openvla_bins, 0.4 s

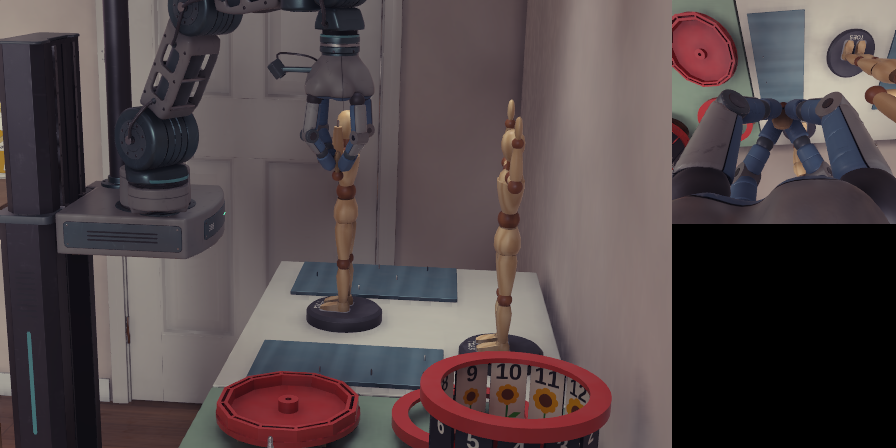R 4 -99 1552, -1 97 25, 82 -14 56, 11, tips 0 -17 156, 15 0 157, 0 13 157, -15 0 157. Base. Camera 631, 1 -97 -25

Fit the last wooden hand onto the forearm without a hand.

131 63 161 127 129 129 0 128 128 128 128 128 128 128 128 128 128 128 128 128 128 128
